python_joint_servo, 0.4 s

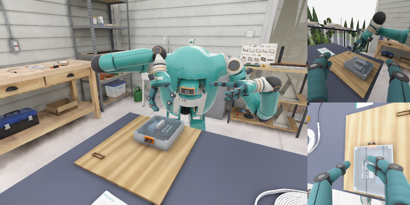R joints 99 74 -50 135 -103 91 17, 472 -155 166, 48 10 -87, -33 -90 -28, 39, tips 0 -29 146, 12 28 147, -12 28 146. L joints 41 36 13 132 -79 68 -114, 413 86 231, 19 -98 -7, -98 -20 5, 126, tips 0 75 145, 12 -74 147, -12 -74 147. Torso joints 387. Camera 1139 -125 454, -92 -9 -37, -9 100 0
right.servo_j([1.734, 1.290, -0.865, 2.349, -1.798, 1.588, 0.288])
right.gripper.move(0.039)
right.move_thumb(0.000, -0.029, 0.146)
right.move_index(0.012, 0.028, 0.147)
right.move_middle(-0.012, 0.028, 0.146)
left.servo_j([0.711, 0.621, 0.224, 2.305, -1.372, 1.182, -1.993])
left.gripper.move(0.126)
left.move_thumb(0.000, 0.075, 0.145)
left.move_index(0.012, -0.074, 0.147)
left.move_middle(-0.012, -0.074, 0.147)
torso.move(0.387)

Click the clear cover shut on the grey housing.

right.servo_j([1.728, 1.296, -0.858, 2.356, -1.815, 1.578, 0.294])
right.gripper.move(0.040)
right.move_thumb(0.000, -0.029, 0.145)
right.move_middle(-0.012, 0.027, 0.146)
left.servo_j([0.709, 0.620, 0.223, 2.305, -1.372, 1.183, -1.995])
